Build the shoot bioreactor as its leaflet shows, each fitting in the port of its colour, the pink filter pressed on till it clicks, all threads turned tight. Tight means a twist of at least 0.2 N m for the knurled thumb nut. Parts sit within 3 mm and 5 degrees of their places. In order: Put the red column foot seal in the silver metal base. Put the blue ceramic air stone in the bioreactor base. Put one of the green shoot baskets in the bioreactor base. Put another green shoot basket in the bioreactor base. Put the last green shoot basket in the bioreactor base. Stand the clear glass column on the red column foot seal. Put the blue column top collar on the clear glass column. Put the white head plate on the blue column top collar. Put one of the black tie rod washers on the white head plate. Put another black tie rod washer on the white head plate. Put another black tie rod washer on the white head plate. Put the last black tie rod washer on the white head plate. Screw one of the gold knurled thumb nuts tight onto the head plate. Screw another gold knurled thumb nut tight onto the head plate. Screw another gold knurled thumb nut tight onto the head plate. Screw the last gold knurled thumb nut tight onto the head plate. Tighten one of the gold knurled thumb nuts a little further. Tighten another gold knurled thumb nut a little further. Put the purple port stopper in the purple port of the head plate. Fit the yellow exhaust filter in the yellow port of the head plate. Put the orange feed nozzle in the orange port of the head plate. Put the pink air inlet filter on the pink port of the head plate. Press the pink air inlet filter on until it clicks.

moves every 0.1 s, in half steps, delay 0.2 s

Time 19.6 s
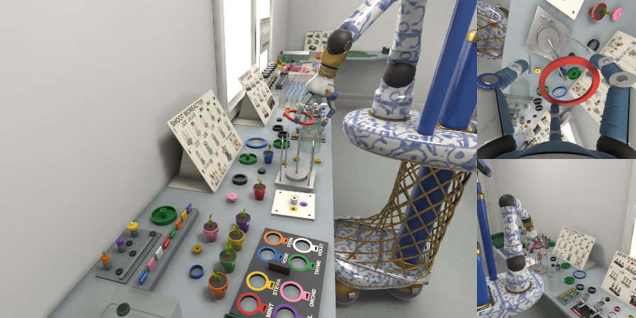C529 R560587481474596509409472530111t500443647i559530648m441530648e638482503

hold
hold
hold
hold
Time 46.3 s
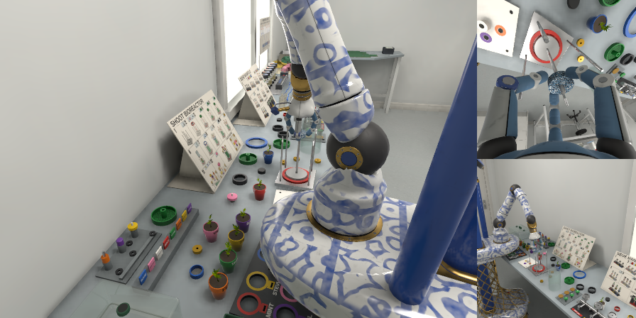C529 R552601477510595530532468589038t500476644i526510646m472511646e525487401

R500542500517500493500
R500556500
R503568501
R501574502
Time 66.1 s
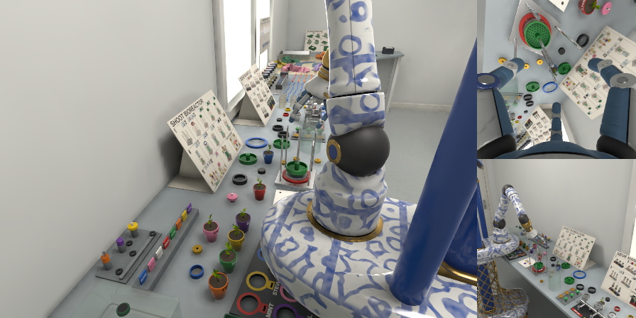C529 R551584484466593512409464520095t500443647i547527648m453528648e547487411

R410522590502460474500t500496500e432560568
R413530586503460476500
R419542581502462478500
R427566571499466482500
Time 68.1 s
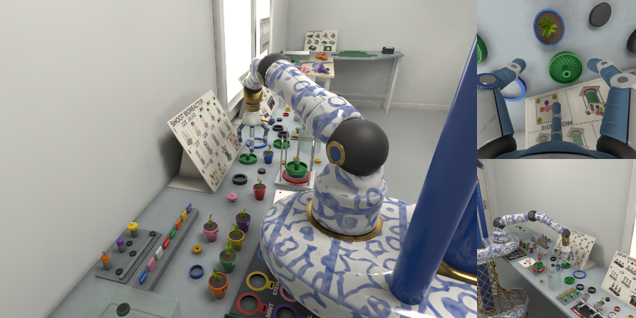C529 R513633523500600500409500459106t500439647i553531647m447531647e522542448

R500548500
R499534498
R500518500
hold
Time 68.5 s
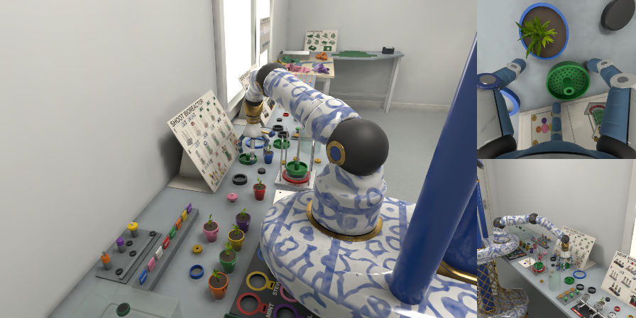C529 R513644523500600501409500459106t500439647i553531647m447531647e522548450

hold
Rt500505500i498499500m502499500
Rt500511500i493496500m507496500
Rt500513500i490494500m510494500
Rt500508500i490494500m510494500
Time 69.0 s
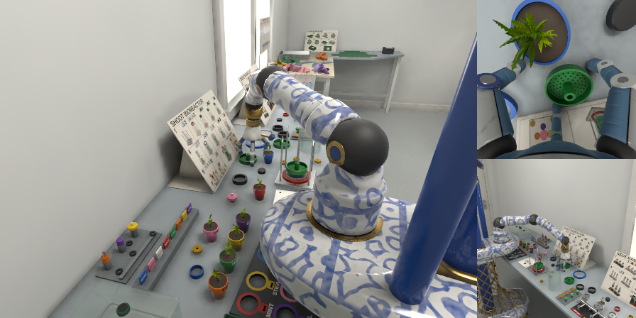C529 R514646523500600501409500459104t500442647i552530647m448530647e522548450

Rt500504500i490494500m509494500
Rt500502500i501501500m499501500
Rt500503500
Rt500500499i497500500m503501500
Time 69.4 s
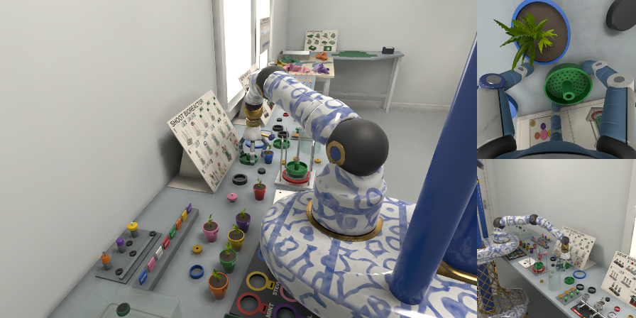C529 R514646523500600501409500459086t500452647i546525647m454525647e522548450

Rt500503499i491497499m509497499
Rt500506499i487493499m513493499
Rt500508499i486493499m514493499
hold
hold
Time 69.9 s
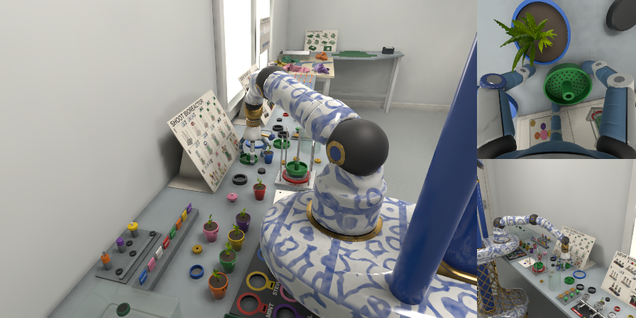C529 R514646523500600501409500459083t500456646i546524646m454524646e522548450

hold
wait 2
R500470500
R500436500
R500402500
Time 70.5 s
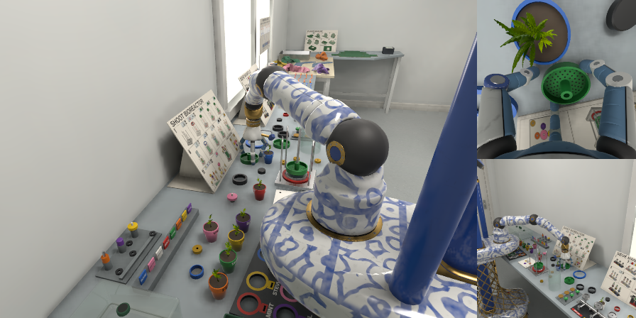C529 R514646523500600501409500459077t500461645i546521647m455521647e522547449

R501384497
R508374489497512499500
R516374480497530499500e500422466
R530382463498554501500e494414455
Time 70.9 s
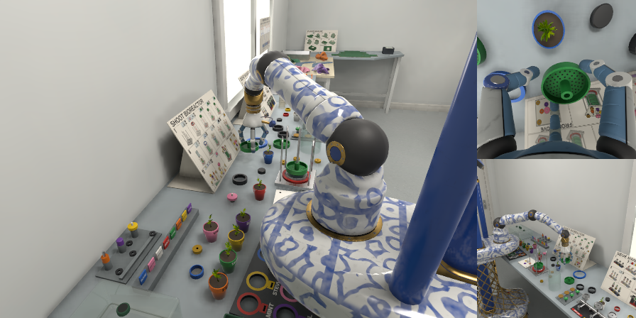C529 R514625523500600501409500459077t500461645i546521647m455521647e523532445

R540392451498572501500
R546402443497580499500
R548412442497582499500
R545430441497584499500
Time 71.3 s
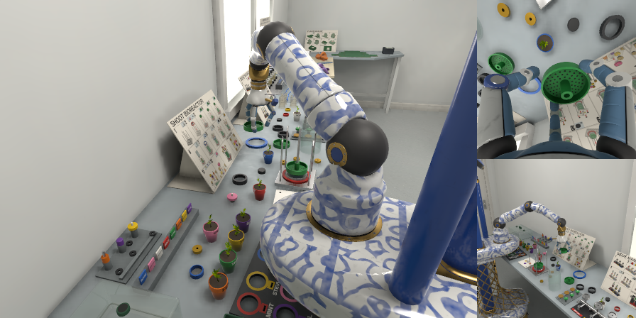C529 R520601515499600501400499499077t500462645i546521647m455521647e522514434

R545448441497584499500
R547470440497584499500
R548484442497584499500e491468457
R548492442497584499500e488476461
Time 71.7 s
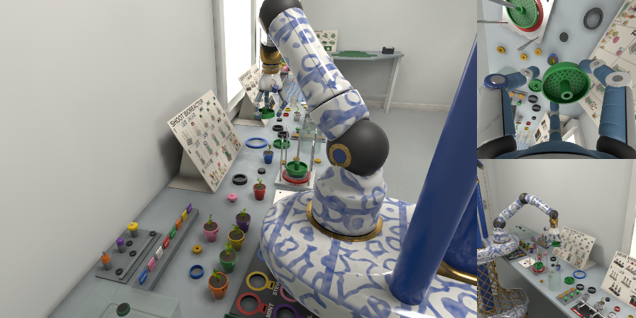C529 R529589504500600501413499549077t500462645i546521647m455521647e523504425

R546496443497584499500
R546498443497584499500
R546498443497584499500
R545498444497580499500
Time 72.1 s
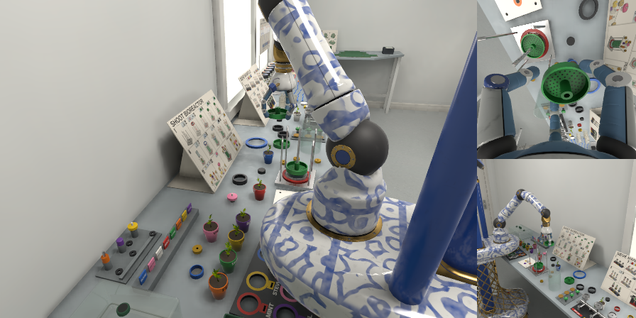C529 R540587490500600501463499593077t500462645i546521647m455521647e521496415

R544500447497576499500e491488471
R535500456499562498500e489494479
R524500469499544498500
R512500484500524500500
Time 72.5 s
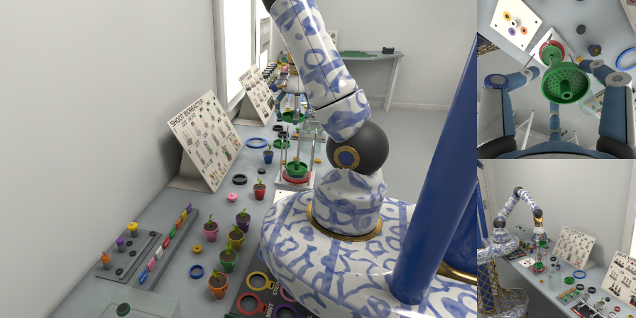C529 R549586479500600500519500598077t500462645i545521647m455521647e520493408

R506500494
hold
hold
R500518500497498499500
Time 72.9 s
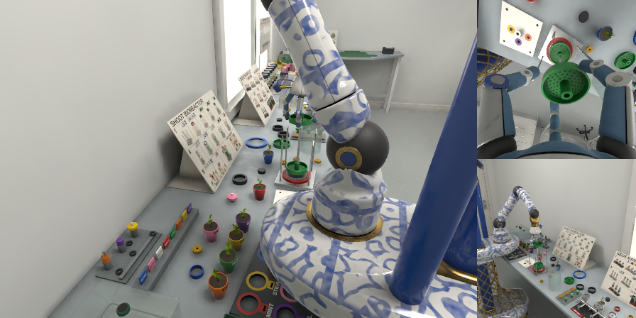C529 R551587476500600500534500594077t500462645i545521647m455521647e520492407

R503536501
R503530501499498498500
hold
R499500498
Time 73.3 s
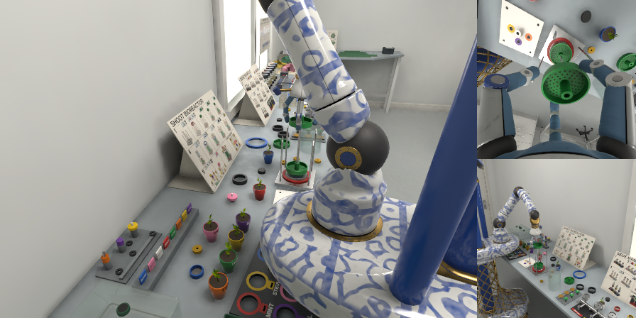C529 R552591476500600499533501594077t500462645i545521647m455521647e519494410

hold
hold
R500504500501500502500
R498508501
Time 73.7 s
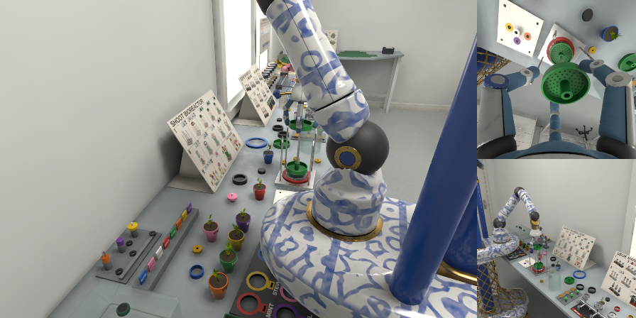C529 R552592476501600499532500595077t500462645i545521647m455521647e519494410

R499510503
R501510502
R502510499
R500510500
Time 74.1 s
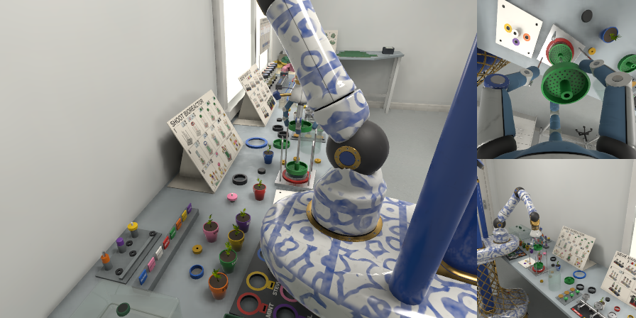C529 R551593476500600500532500595077t500462645i545521647m455521647e519495410

hold
hold
hold
R500508500501502502500
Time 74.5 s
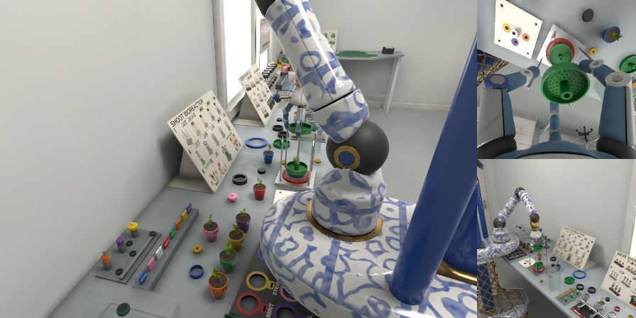C529 R552595476500600500532500595076t500462645i545521647m454521647e519495411

R500518500503502501500
R500526500505500497500
R499528498510500497500
R496528497519500494500
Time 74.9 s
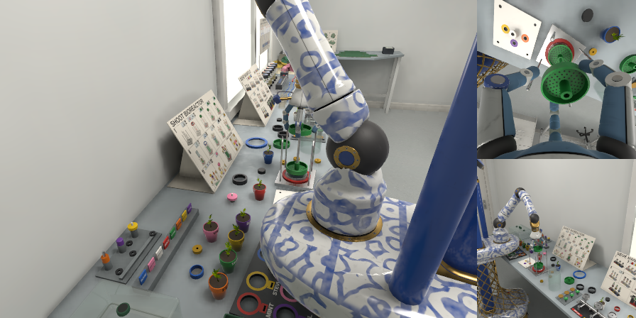C529 R552597476500600501533499594076t500462645i545520647m454521647e519496412

R498526496531500490500
R498522496536500487500
R496522497537502489500
R497524499535500490500
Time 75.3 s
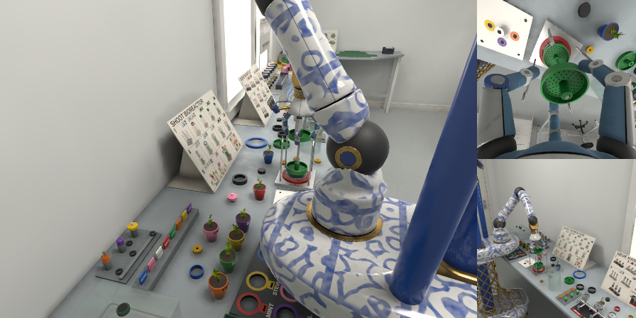C529 R551603476505598517532482593076t500462645i545520647m454520646e519493406

R499530498531500490500
R499542498520500491500
R502554499507502496500
R503560501
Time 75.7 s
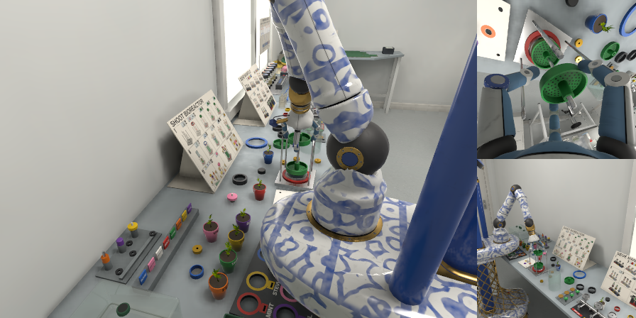C529 R551609476513591539530459586076t500462645i544520647m454520647e526489405

R502558499
R500552500
R498548501
R498542501
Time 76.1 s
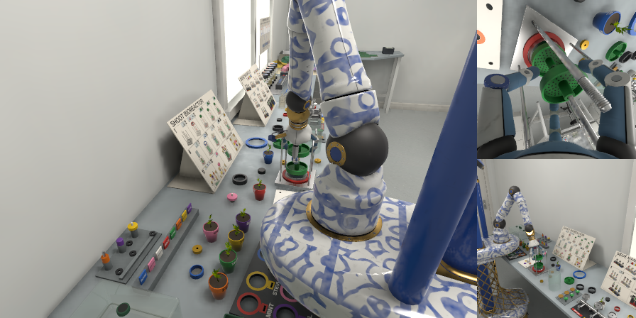C529 R552621476515590540530457585076t500462645i545520647m455521647e543491418

R498532501
R498520501t500498501i490498499m511498499
Rt500489502i498503501m503502501
Rt500478502i508508501m492508501
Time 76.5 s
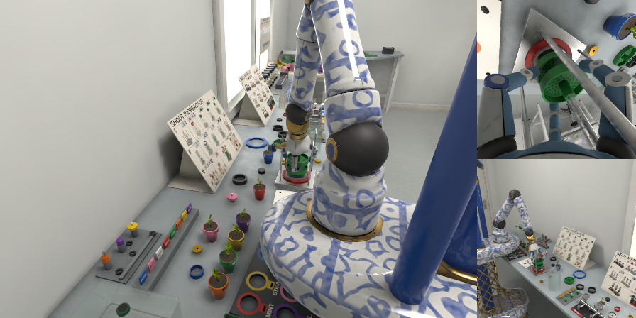C529 R552628476514591540530458585076t500462645i545520647m455520647e547495424

Rt500476500i512511500m488511500
R501500502i511511499m489511499
Ri506506499m494506499
Rt500498500
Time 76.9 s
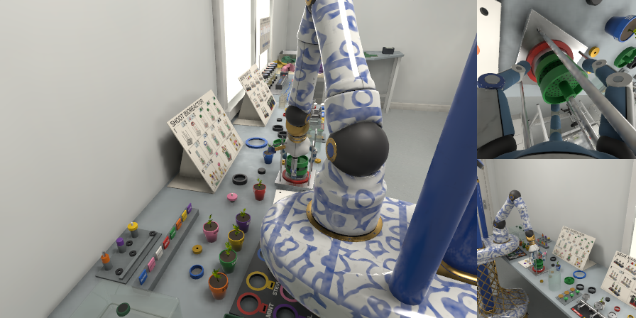C529 R551629476514591540530458585106t500439647i553529648m446529647e548496425

hold
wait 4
R500498500
hold
R500498500
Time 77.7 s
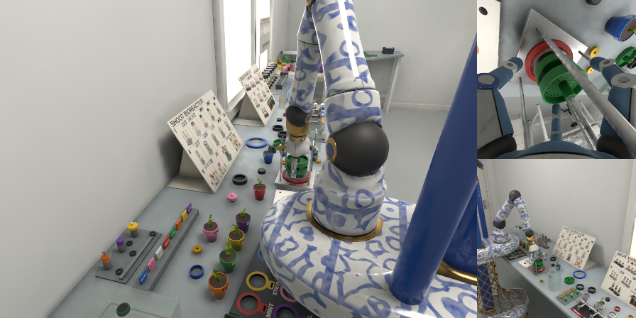C529 R552629476514591540530458585115t500435647i557533647m443533647e548496425

R500498500
hold
R500498500
R500498500
R500498500
R500498500
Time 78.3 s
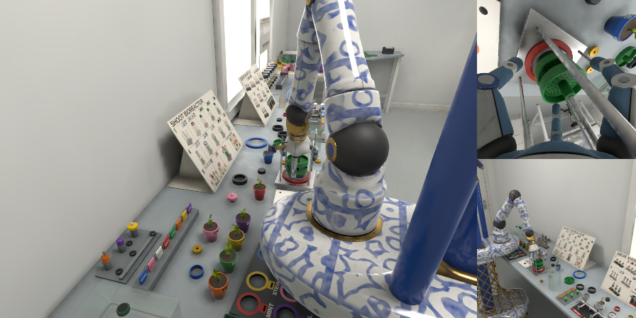C529 R552629476514591540530458585115t500435647i557533647m443533647e547495425

hold
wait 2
R500472500
R500444500
R499438498
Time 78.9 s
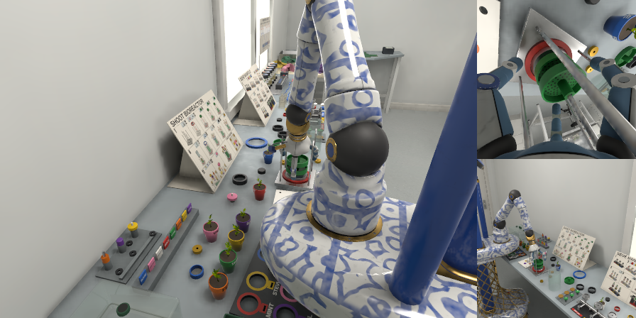C529 R552627476514591540530458586115t500435647i557533647m443533647e546494423

R499450498
R500456500
R498454501
R496452502
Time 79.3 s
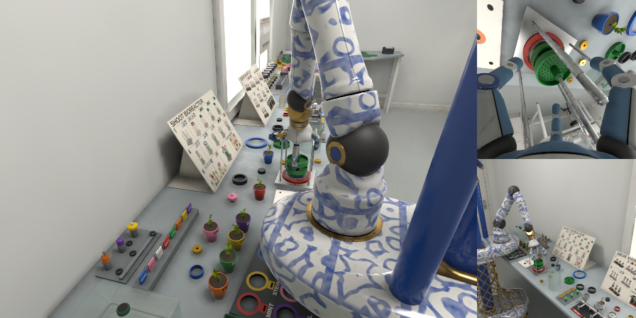C529 R552615476513591540531458586115t500435647i557533647m443533647e534489410

R501434502501500497500
R503402501e456488419
R495380498501498497500e462488409
R485378497498498496500t500502500e462498414
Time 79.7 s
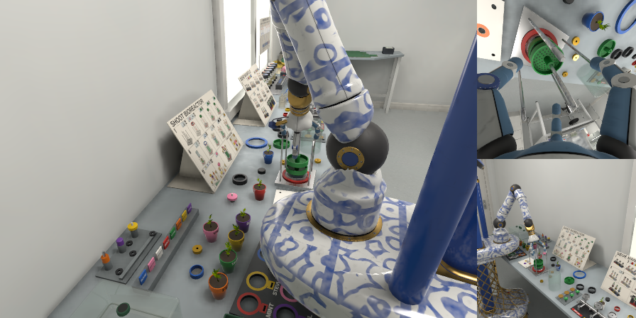C529 R551601476513591540530458586115t500435647i557533647m443533647e521488397

R455404497493490495500t500508500i495497500m505497500e454512432
R417438493485482494500t500513500i490495500m510494500
R389466492481476494500t500510500i490494500m510494500
R379482491479474495500t500506500i490494500m510494500
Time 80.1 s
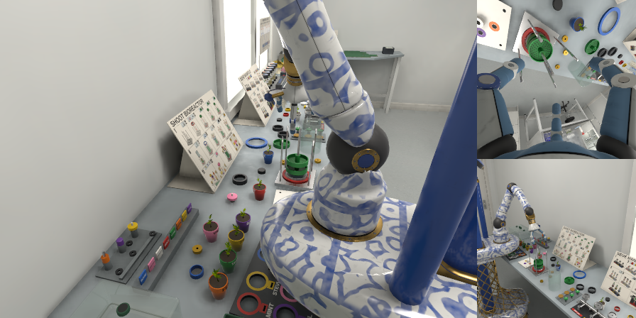C529 R542581475512592536523462590104t500442647i553530647m447530647e512489382

R376488490478472498500t500503500i490494500m510494500
R375490488478472498500t500503500i490494500m510494500
R375490488479472500500t500505500i490494500m510494500
R373490489480472502500t500507500i489494500m511494500e475522516
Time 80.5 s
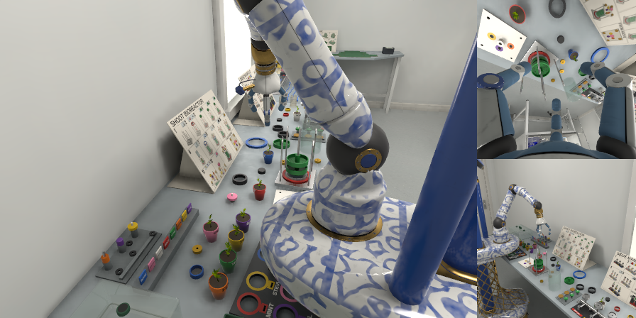C529 R517578472509597524505475597081t500449647i541523647m459523647e506493380

R374490491479470503500t500511500i489494500m511494500e472524524
R374490491480470504500t500512500i489494500m511494500e474526532
R379492491480470504500t500512500i495497500m505497500
R383492490482472505500t500512500i495497500m505497500
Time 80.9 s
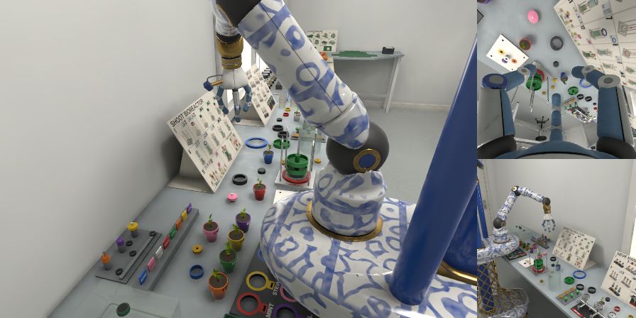C529 R491575470505599512485489598054t500460647i528516647m472516647e500498383

R399492491485476506500t500504499i494497498m506497498
R422496495488482507500t500513496i481489492m519489492
R453498498491488505500t500504500i499500500m501500500
R479500500t500509498i493496497m507496497
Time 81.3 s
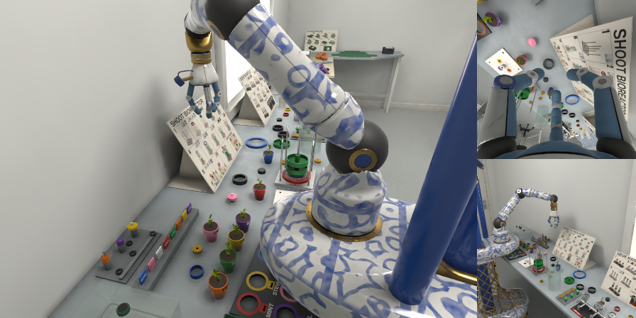C529 R470573468502600502469499595033t500471646i519511645m481511645e496503390

Rt500497502i509505504m491505504
hold
hold
B500498500
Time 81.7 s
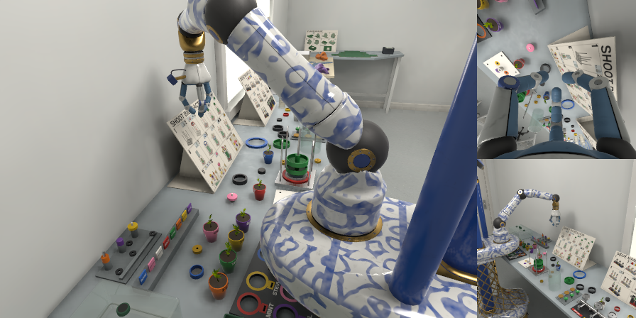C529 R467573467500600500467500594029t500476646i518511645m482511645e496504392

B498495500
B497490500
B495484500
B494478499
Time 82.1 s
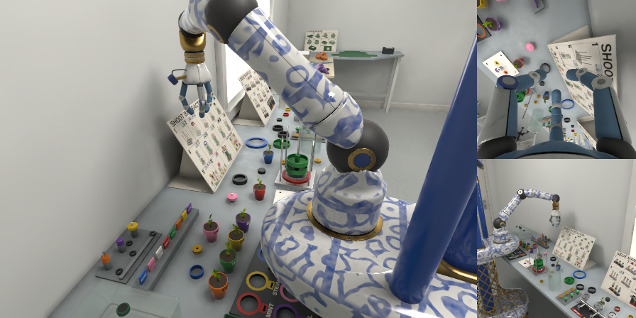C529 R469573469500600500467500594038t500473647i523513647m477513647e497504393

B492473499
B491468499
B490464500
B489460499
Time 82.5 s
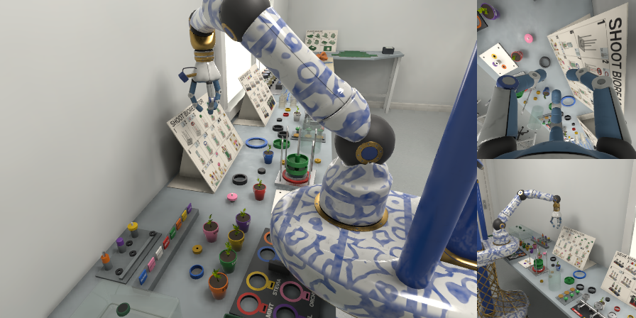C529 R477573477500600500467500594038t500473647i523513647m477513647e505504402

B488456499
B487453499
B486450499
B485448499
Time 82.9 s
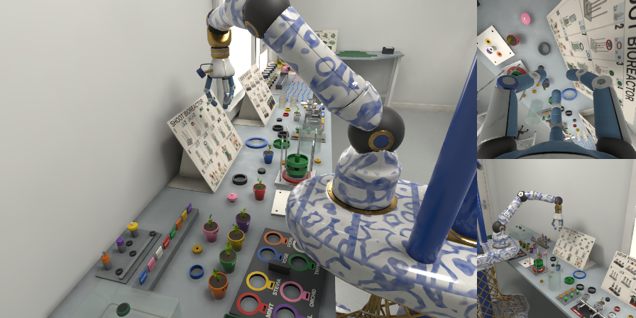C529 R489573492500600500467500594038t500473647i523513647m477513647e517504416

B485446499
B485445499
B484445499
B484445499
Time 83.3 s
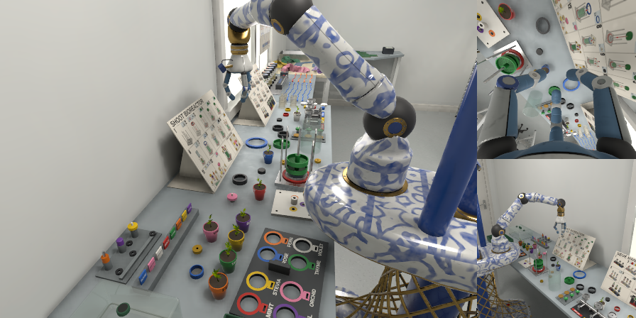C529 R503573507500600500467500595038t500473647i523513647m477513647e529504428

B484445499
B485446499
B485448499
B486451499
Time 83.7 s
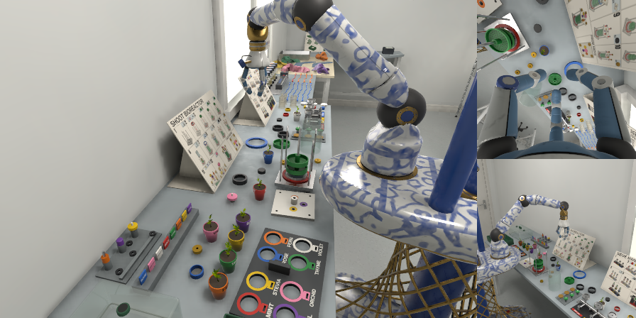C529 R521573527500600500468500595038t500473647i523513647m477513647e549504451

B487453499
B488456499
B489460499
B490464499
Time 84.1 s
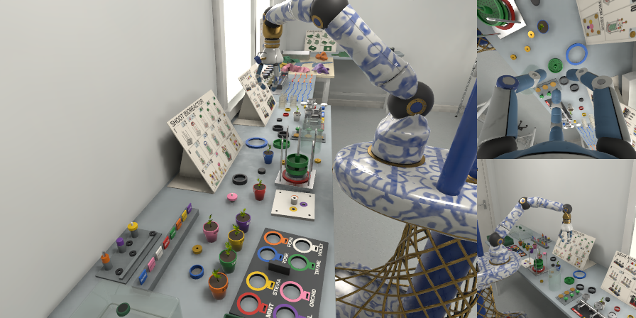C529 R535573542500600500468500595038t500473647i523513647m477513647e563504466

B491468500
B492473500
B494478500
B495484499
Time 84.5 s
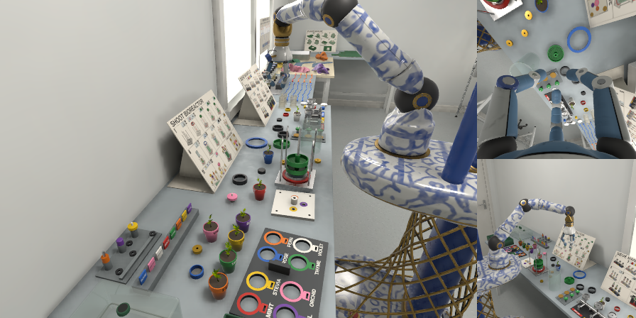C529 R545573553500600500468500595038t500473647i523513647m477513647e572504476

B497489500
hold
hold
hold
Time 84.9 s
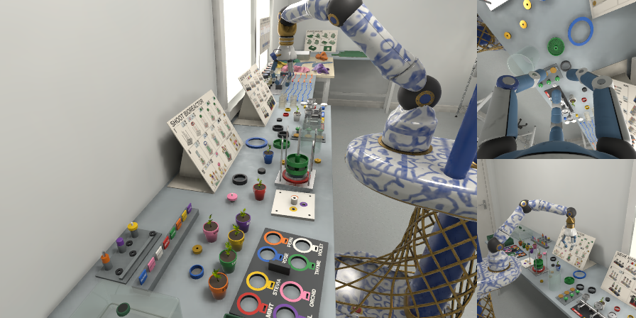C529 R549573556500600500468500595038t500473647i523513647m477513647e576504480

hold
hold
hold
hold
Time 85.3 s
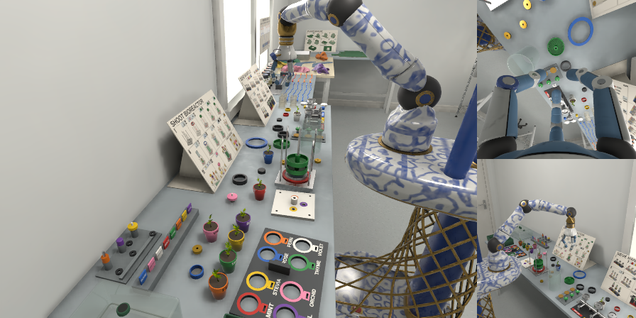C529 R549573556500600500468500595038t500473647i523513647m477513647e576504480

R500524500
R500552500
R501580502
R501596502
R501608502e473534508
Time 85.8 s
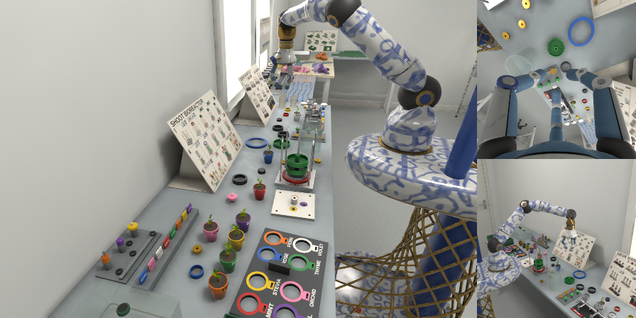C529 R549580556500600500468500595038t500473647i523513647m477513647e574506481

R500610500e471540509
R500612500e473542513
R502610499501500502500e476544518
R501606502e476546520
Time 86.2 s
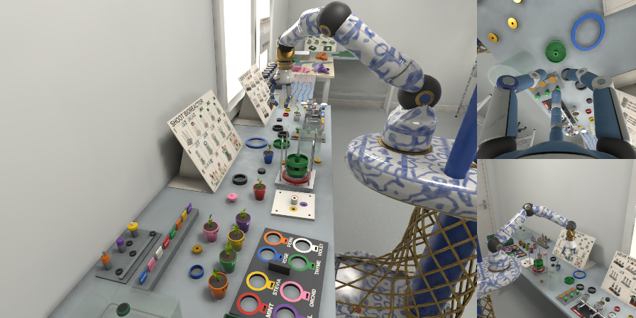C529 R549603556501600500468500595038t500473647i523513647m477513647e568514483

R501598502e479546520
R500578500
R501554497
R502528499
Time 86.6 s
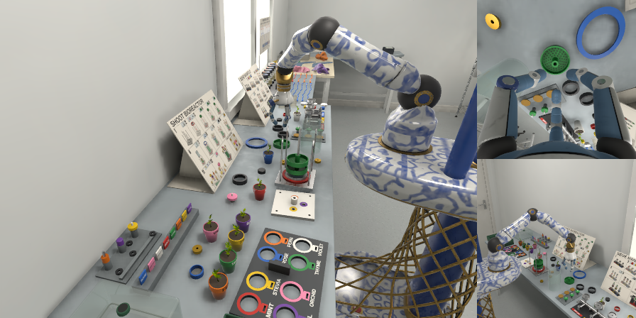C529 R549624557500600500468500595038t500473647i523513647m477513647e564523487

hold
R500500500
hold
hold
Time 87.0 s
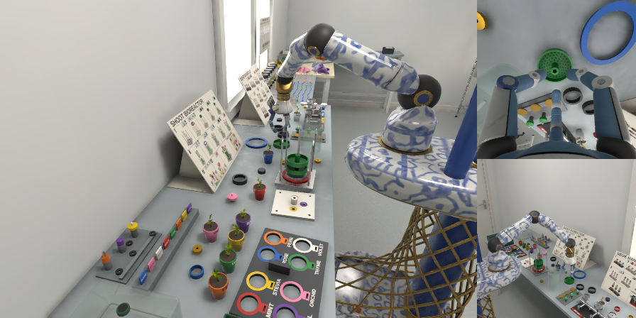C529 R549629557500600500468500595038t500473647i523513647m477513647e563525488

hold
R504522500
R506542499498500501500
R504550500
R503544501
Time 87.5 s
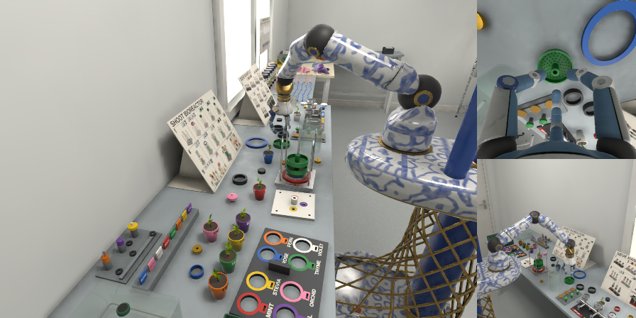C529 R550634556500600500468500595038t500473647i523513647m477513647e563527490

R502538499
R500528500
R500514500
R500504500
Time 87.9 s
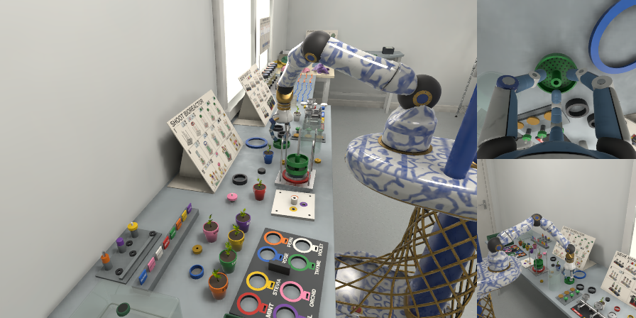C529 R550641556500600499468501595038t500473647i523513647m477513647e562531492

hold
Rt500503500i497498500m503498500
Rt500505500i495497500m505497500
Rt500505500
Rt500505500i495497500m505497500
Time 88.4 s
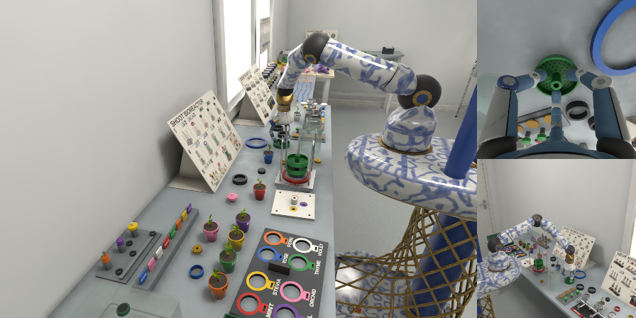C529 R550642557500600500468500595033t500475647i521512647m479512647e562532492

Rt500505500i495497500m505497500
Rt500505500i495497500m505497500
Rt500505500i495497500m505497500
Rt500505500i495497500m505497500
